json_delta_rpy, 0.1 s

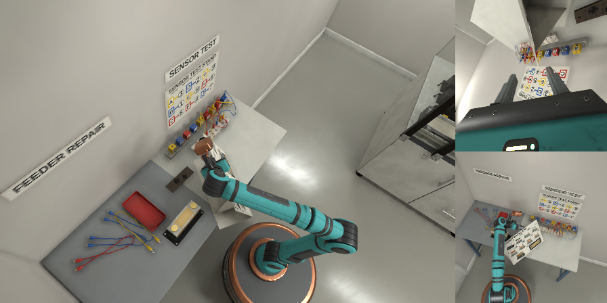R 582 36 316, 45 -64 -62, 45 76 -46, 60. Camera 302 538 1339, 22 -48 -85, -77 -62 15

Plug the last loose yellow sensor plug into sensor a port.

{"arm": {"position": {"x": -1.7, "y": -0.2, "z": -3.1}, "rotation": {"roll": 0.0, "pitch": 0.2, "yaw": 0.1}}}
